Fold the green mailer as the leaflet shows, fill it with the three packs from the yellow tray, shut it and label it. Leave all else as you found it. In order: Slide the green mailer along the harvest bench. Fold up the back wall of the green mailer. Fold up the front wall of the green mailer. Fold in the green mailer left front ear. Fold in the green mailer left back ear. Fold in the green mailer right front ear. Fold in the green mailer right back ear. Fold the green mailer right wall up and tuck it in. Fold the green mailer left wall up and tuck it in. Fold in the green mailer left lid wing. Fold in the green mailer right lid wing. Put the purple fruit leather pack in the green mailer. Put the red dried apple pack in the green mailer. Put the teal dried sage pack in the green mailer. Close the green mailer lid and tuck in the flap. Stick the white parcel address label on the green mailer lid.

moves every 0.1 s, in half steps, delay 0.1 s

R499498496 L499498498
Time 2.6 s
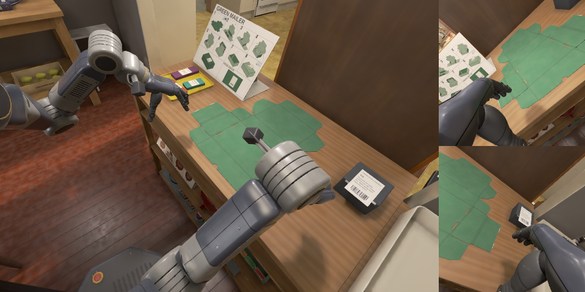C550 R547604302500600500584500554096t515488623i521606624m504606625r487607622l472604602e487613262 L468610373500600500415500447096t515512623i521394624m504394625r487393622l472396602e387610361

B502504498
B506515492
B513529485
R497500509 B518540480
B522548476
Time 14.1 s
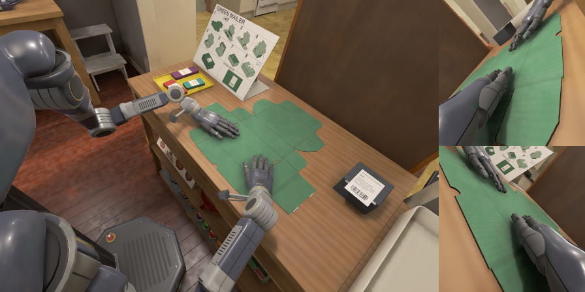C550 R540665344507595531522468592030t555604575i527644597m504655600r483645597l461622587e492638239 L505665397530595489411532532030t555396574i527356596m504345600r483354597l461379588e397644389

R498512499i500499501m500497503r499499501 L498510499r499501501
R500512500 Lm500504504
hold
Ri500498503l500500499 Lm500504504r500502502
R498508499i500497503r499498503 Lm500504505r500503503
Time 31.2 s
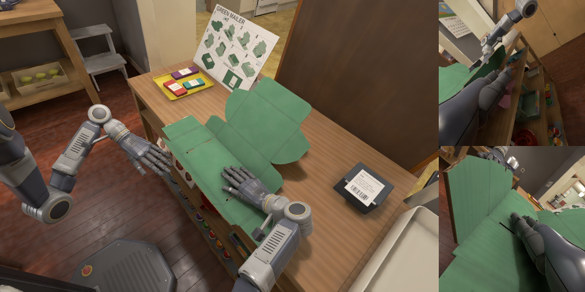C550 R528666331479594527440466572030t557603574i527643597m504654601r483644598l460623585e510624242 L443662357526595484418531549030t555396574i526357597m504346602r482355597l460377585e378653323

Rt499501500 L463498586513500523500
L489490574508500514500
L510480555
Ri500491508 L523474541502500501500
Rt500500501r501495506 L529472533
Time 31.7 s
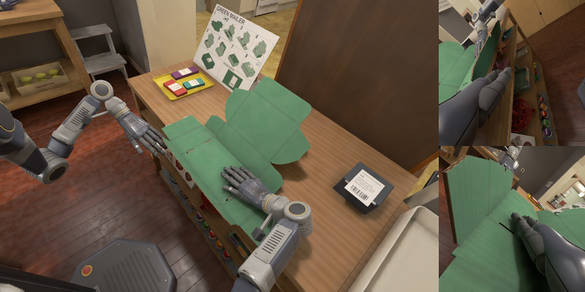C550 R528666331479594527440466572029t556604574i527643597m504654601r483644598l460623585e510624242 L437659378511599492415514551030t555396574i526357597m504346602r482355597l460377585e369647349

Rt501500500m502484515 L532474532e498474557
R499526490i500491509 L537476525
Ri500490509r502496505 L544478516
L550478506r498499499
Rt499500500 L549480498
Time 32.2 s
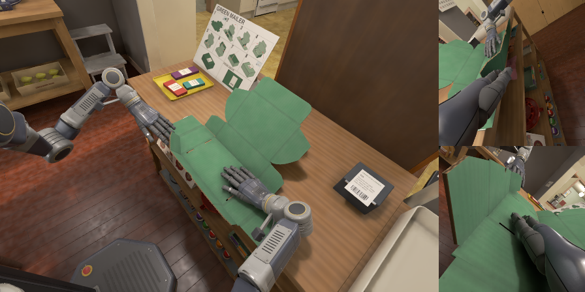C550 R528666331479594527440466572029t556604574i527643597m504654602r483645598l460623585e510624242 L447653385511599493415513552030t555396574i526357597m505347603r483355598l460377585e372640362

Ri500490510 L549484488m499503502
Rr501495505 L546488478
Rm502484515r501496504 L541490469m499500499r501501500
Ri500491509 L536492460m499496495
Rr501496503 L530496454m500496496
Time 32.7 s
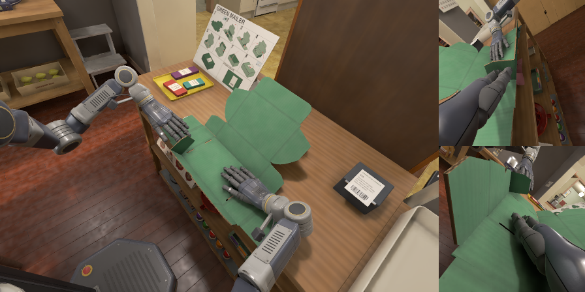C550 R528666331479594527440466572029t555604574i527643597m504654602r483644598l460623585e510624242 L459649380511599493415513551028t555396574i526357598m504349605r482356598l460377585e378639365

Ri500492509r501496503 L520500456i501499499m500498498
L511500474
Ri500492509m503483515r501495504 L498500499i501499499
Ri500493508r501494505 L477500528r500500501e483494507
Rr501495505 L458500550i501500499
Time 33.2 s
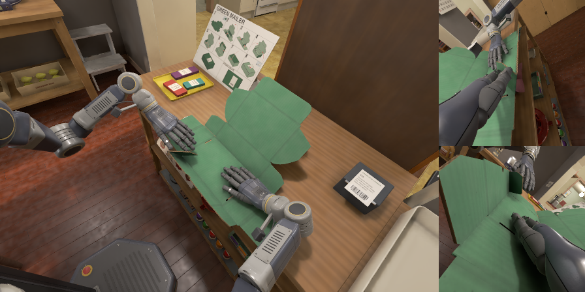C550 R528666331479594527440466572030t555604574i527643597m504654601r483644597l460623585e510623242 L462649374511599493415513551030t555396574i526356596m504347602r483356597l460377585e377640364

Rr501497504 L452500558
Ri501492508r501496505 L452498558i501500500
L453498560i500500501
Ri501493507r501495505 L459500552r500500499
L479500527
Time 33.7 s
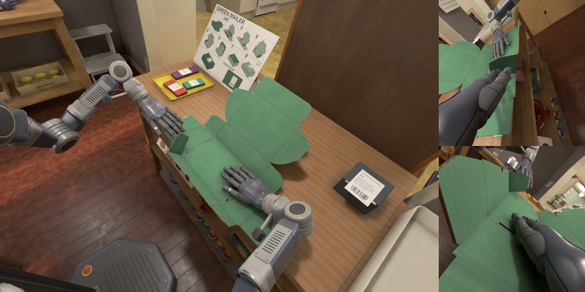C550 R528666331479594527440466572029t555604574i527643598m504653602r483644598l460623585e510623242 L449648391512599493415514551030t555396574i527356596m504347602r483356598l460377585e373637367

Ri501493506m503483515 L495498506
Rr500495506 Lr500499500
L501500498
Ri500492507r500496505
Ri500492508r500497504
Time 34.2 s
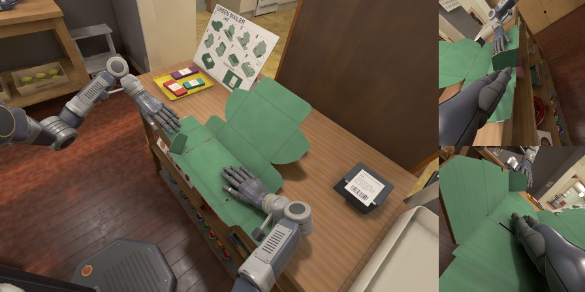C550 R528666331479594527440466572029t555604574i527643597m504653602r483644598l460623585e510623242 L447648393511599493415513551030t555396574i527356597m504347602r483355597l460377585e372637368

Ri500491508 L501500498
Rm503483516r500497503
Rr500496504
Ri500492508r500497503 L501500498
hold
L502500499
L523512527498494494500
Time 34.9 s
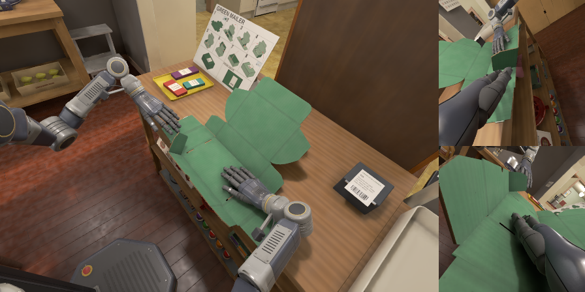C550 R528666331479594527440466572029t555604574i527643597m504654602r482645598l460623585e510624242 L447649393511599493415513551030t555396574i527356597m504347602r483355598l460377585e372637367

Ri501492509r500497503 L550528564497484488500e519486522
Ri501492509m504483516 L565538585494480487500e530478531
L568542590494478487500e539476532
Ri501493508m504483515 L575542584497480488500
Rm504482516 L583540576499482490500
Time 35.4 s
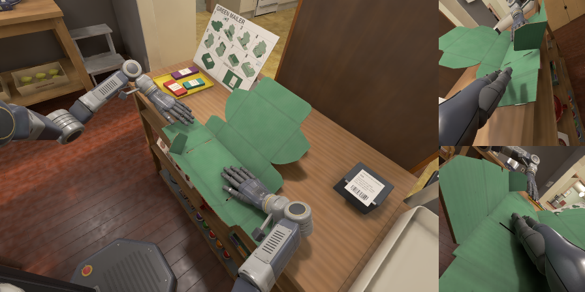C550 R528666331479594527440466572030t555604574i527643597m504654601r483645597l460623585e510623242 L462657412522597490410524537030t555396574i527356597m504347602r483355598l460377585e382631375

L591532546500488492500
Ri500492508 L593526512
Ri500491509m503482516 L575510484
L544492464
Ri500493507m503481516 L506480463
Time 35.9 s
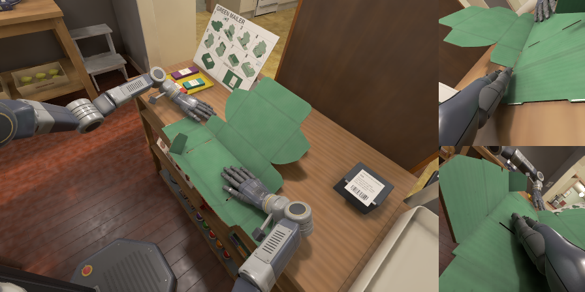C550 R529666331479594527439466572030t555604574i527643597m504654602r483645598l460623585e510623242 L484664418527596491409528531030t555396574i527356597m504347602r483355598l460377585e395627378

Rr499498503 L477472471
Ri500494506 L466468477501502502500i500501501e468508497
Ri500493507 L468468476502506506500
Rr500499502 L471468471503510510500
Ri501493507r500498502 L475468466503514512500i501499498
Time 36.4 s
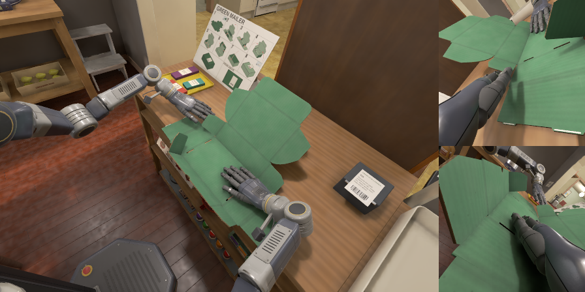C550 R528666331479594527440466572030t555604574i527643597m504654601r482645598l460623585e510623242 L478656410524597492409525533029t555396574i526358599m504347602r483355598l460377585e387630376

L484470461506514513500
L494472458506514515500i502498497
Ri500494506m504481517 L506472457506516515500
L518474455506518515500i502499499
Rr500499501 L529482456506514513500
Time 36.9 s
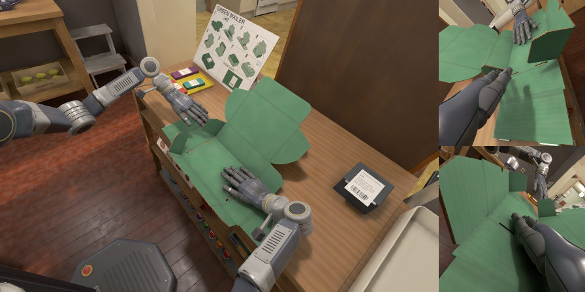C550 R528666331479594527440466572029t555604574i527643597m504653602r482644599l460623585e510623242 L475648400510599495412511547030t555396574i526357597m504347602r483355598l460377585e389626379

Rr500499500 L536490460504508507500
Rr500499500 L540498465503504503500i499500500
Rr500499500 L543506470i499500501e526492503
Rr500499499 L532508480m501499499
Rr500500498
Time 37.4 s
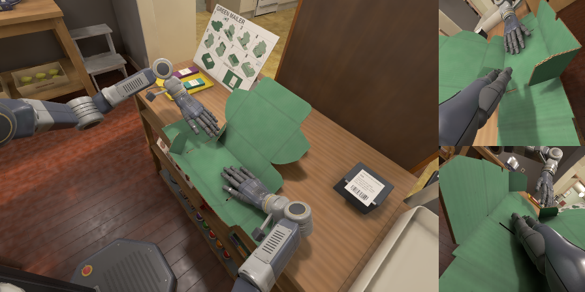C550 R528666331479594527440466572029t555604574i527643597m504653602r482644598l460623585e509624242 L485647391505600498415505552030t555396574i527356596m504347602r483355598l460377585e396624380

Ri500495506r499501497 L488500516i500500499
Rr499502496 L467500543i500499498
Rr499502495 L454500557
Ri501495505 L452500558i500499498
Ri501494506r500503495 L452500558
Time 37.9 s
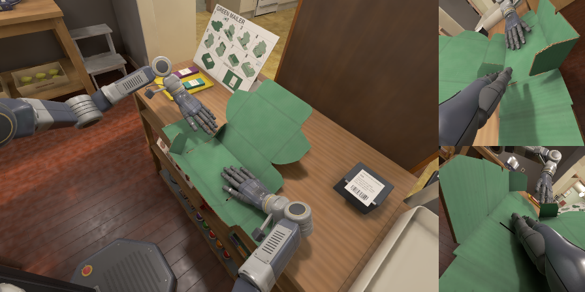C550 R528666331479594527440466572030t555604574i527644596m504654601r482646596l460623585e510623242 L478648400505600498414506552029t555396574i527358599m505346601r483355598l460377585e392623382

Rr501499501 L452498556
Rr501498504 L447472532501502502500e474482516
Rm503479518 L437436500502504506500
L435414478505504509500
Ri500493507r500499502 L444408466507504510500
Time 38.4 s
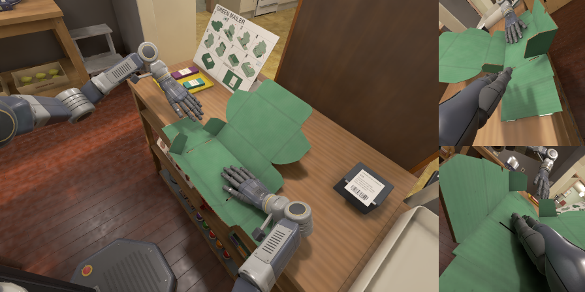C550 R528666331479594527440466572030t555604574i527644596m505654601r482646596l460623585e510624242 L463639408503600499415503553029t555396574i526359600m505346601r483355598l460377585e384619385

Rm503479518 L482420445512502519500e497458524
Rr500499501 L527438421517498528500e525434534
Rm504479518r500499501 L558452408518498534500e551410539
Rr500499501 L570460406521498536500e581396532
L572466406521498536500e595392518
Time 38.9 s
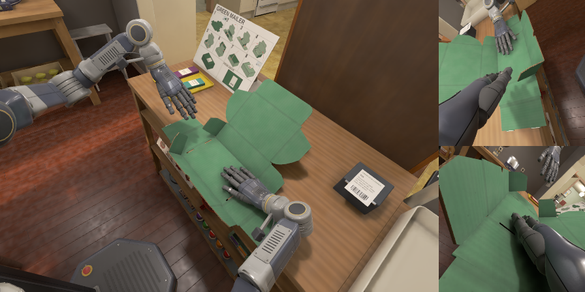C550 R528666331479594527440466572030t555604574i527643597m504654601r483645598l460623585e510623242 L465620390479597513418476552029t555396574i526359600m505346601r483355598l460377585e393599394

Rm503479518r500499501 L570470406520498534500e610384499
Rr500500499 L562502419516496526500e599430481
Rm503479519r500499500 L548550438512498519500e574488474
Rr500499500 L530588460507500510500e544530479
Ri500494507r499500499 L517604478e513550488
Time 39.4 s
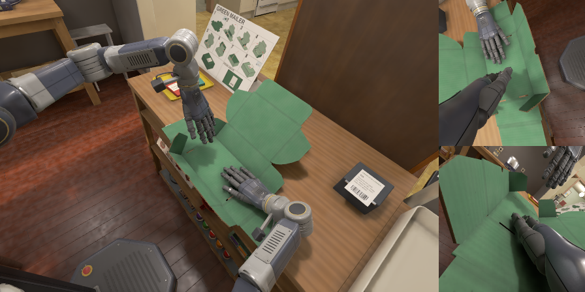C550 R528666331479594527440466572030t555604574i527643597m504654601r483645598l460623585e510623242 L480623370455585528428447544029t555396574i526359600m505346601r483355598l460377585e415586390

Rm503479518r499500498 L507590489e496544495
Rm503480518r499501497 L503564495
Rr499501496 L501544498
Ri500494506m504480517r499502495 L500534500
Ri500494506m504478518r500502495 L500522500
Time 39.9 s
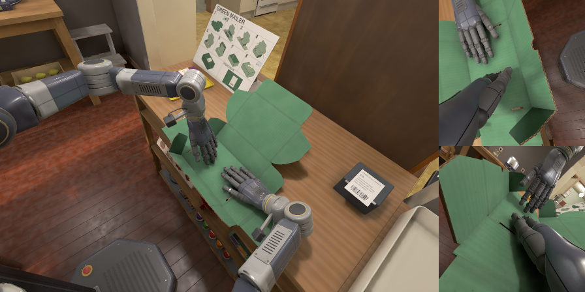C550 R528666331479594527440466572030t555604574i527644597m504654601r482646596l460623585e510624242 L482642367455585528427447544029t555396574i526359600m505346601r483355598l460377585e414595389

Rr501500501 Lm499500501
Rr501500502
Rr500498504 L502512499502500508500m498501501
R500526492i501494506r500498503 Lm498502502
R501522456485504490500
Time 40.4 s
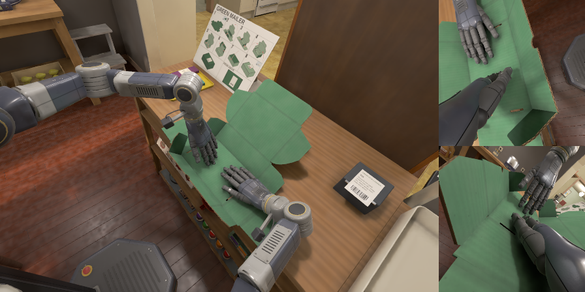C550 R528666331479594527440466572030t555604574i526643597m504654601r482646596l460623585e510624242 L482643368459587526425451545029t555396574i526359600m506347602r483355598l460377585e413596389

R503516405482512489500 Lm497500500
R504512372480518489500r500499501
R503510363481518491500i502494507e455522397
R504508365483518491500m505477519e449514407 Lm496501500
R505506369483518492500t499500500e444512416
